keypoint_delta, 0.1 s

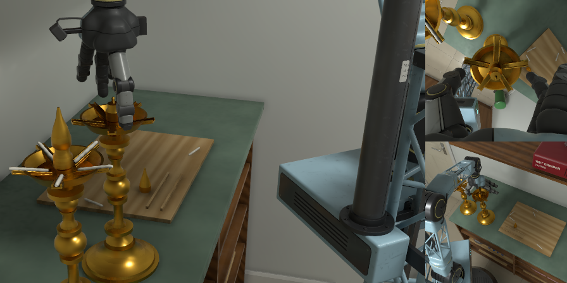R -171 395 1001, 0 100 0, -40 0 92, 134, tips 0 -79 176, 30 124 158, 0 78 178, -30 122 159. Base. Camera 756, 1 43 90, 100 -3 0

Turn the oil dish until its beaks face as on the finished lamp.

R500511500500500495499500504t500500500i500501499m500500500r500503497 B500500500
